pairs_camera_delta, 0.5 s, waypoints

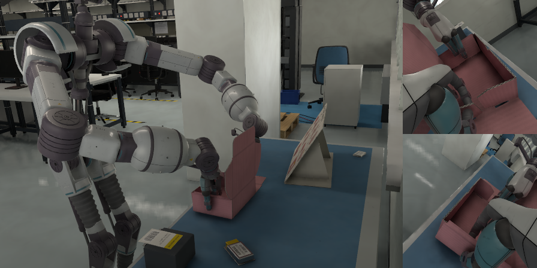R 38 256 1379, 2 98 21, 38 -20 90, 12, tips 23 35 152, 23 80 153, 8 55 81. L 172 209 1552, 6 95 31, 42 -30 85, 0, tips 23 -46 133, 30 -65 135, 9 -55 80. Base. Camera 714, -6 -95 -30

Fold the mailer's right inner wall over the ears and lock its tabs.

R: position x=+0 y=+5 z=-2 rotation rx=-4.5 ry=+0.2 rz=+2.1 grip=-12 thumb thumb_x=+2 thumb_y=+33 thumb_z=-11 index index_x=+3 index_y=-18 index_z=-4 middle middle_x=+0 middle_y=+1 middle_z=-3 | L: position x=-1 y=+5 z=+3 rotation rx=+0.2 ry=+0.1 rz=+0.2 thumb thumb_x=+2 thumb_y=-17 thumb_z=-9 index index_x=+1 index_y=+16 index_z=-11 middle middle_x=+0 middle_y=+0 middle_z=-1 | base forward=+0 left=+0 turn_left=+0.0
